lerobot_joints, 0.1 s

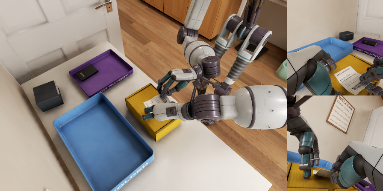R joints 34 4 -51 108 -64 -82 78, 667 58 121, 72 -16 -67, 57 -42 71, 0, tips 21 49 152, 30 64 154, 6 66 153. L joints 78 50 -73 94 88 -37 14, 746 111 109, -14 -46 -88, -89 46 -9, 76, tips 21 -10 153, 30 -106 155, 6 -106 154. Torso joints 509. Base. Camera 1051 423 834, -35 -47 -81, -77 63 -4
{"right_j1.pos": 34.0, "right_j2.pos": 4.5, "right_j3.pos": -51.3, "right_j4.pos": 107.9, "right_j5.pos": -63.5, "right_j6.pos": -82.2, "right_j7.pos": 77.7, "right_grip.pos": 0, "right_thumb_x.pos": 21.5, "right_thumb_y.pos": 49.0, "right_thumb_z.pos": 152.5, "right_index_x.pos": 30.3, "right_index_y.pos": 64.3, "right_index_z.pos": 154.5, "right_middle_x.pos": 5.8, "right_middle_y.pos": 65.8, "right_middle_z.pos": 153.4, "left_j1.pos": 78.2, "left_j2.pos": 49.8, "left_j3.pos": -73.1, "left_j4.pos": 94.4, "left_j5.pos": 88.5, "left_j6.pos": -36.8, "left_j7.pos": 14.1, "left_grip.pos": 64, "left_thumb_x.pos": 21.4, "left_thumb_y.pos": -9.8, "left_thumb_z.pos": 153.5, "left_index_x.pos": 29.6, "left_index_y.pos": -105.6, "left_index_z.pos": 154.6, "left_middle_x.pos": 5.6, "left_middle_y.pos": -106.2, "left_middle_z.pos": 154.4, "t1.pos": 509.2, "forward.pos": 0.0, "left.pos": 0.0, "turn_left.pos": 0.0}

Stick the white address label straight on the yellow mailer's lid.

{"right_j1.pos": 34.5, "right_j2.pos": 4.2, "right_j3.pos": -50.8, "right_j4.pos": 108.2, "right_j5.pos": -63.0, "right_j6.pos": -82.2, "right_j7.pos": 76.7, "right_grip.pos": 0, "right_thumb_x.pos": 22.4, "right_thumb_y.pos": 59.4, "right_thumb_z.pos": 148.6, "right_index_x.pos": 29.7, "right_index_y.pos": 55.8, "right_index_z.pos": 151.2, "right_middle_x.pos": 5.9, "right_middle_y.pos": 63.8, "right_middle_z.pos": 152.4, "left_j1.pos": 78.3, "left_j2.pos": 49.4, "left_j3.pos": -73.3, "left_j4.pos": 93.8, "left_j5.pos": 88.9, "left_j6.pos": -37.5, "left_j7.pos": 13.9, "left_grip.pos": 65, "left_thumb_x.pos": 21.8, "left_thumb_y.pos": -9.4, "left_thumb_z.pos": 153.5, "left_index_x.pos": 29.5, "left_index_y.pos": -105.8, "left_index_z.pos": 154.6, "left_middle_x.pos": 3.8, "left_middle_y.pos": -110.6, "left_middle_z.pos": 155.4, "t1.pos": 508.9, "forward.pos": 0.0, "left.pos": 0.0, "turn_left.pos": 0.0}
